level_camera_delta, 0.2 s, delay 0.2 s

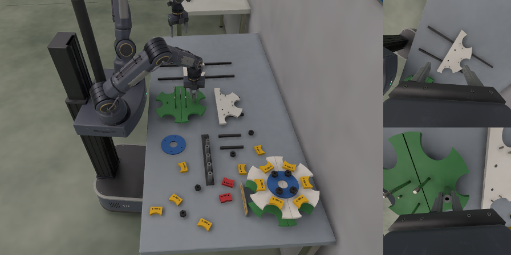R 0 1114 1251, 0 100 0, 100 0 -2, 19. L -87 944 1621, 0 100 0, 88 0 48, 81. Base. Camera 2036, -1 74 67, 100 1 0

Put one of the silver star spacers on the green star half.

R500502499500500500490 L500500500 B500500500
